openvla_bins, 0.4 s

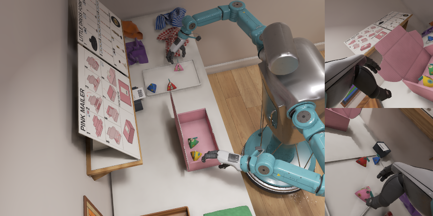R 89 -290 1861, 11 59 80, -85 47 -22, 66, tips 15 6 124, 22 87 126, 4 87 125. L 211 226 1321, -45 39 81, 85 46 25, 66, tips 15 -7 125, 21 -87 126, 4 -87 125. Base. Camera 2213, -12 -58 -80

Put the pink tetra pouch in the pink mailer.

133 155 162 128 126 125 136 128 133 128 127 123 128 128 122 128 128 128 128 128 128 128 176 128 128 128 128 128 128 128 128 128 128 128 128
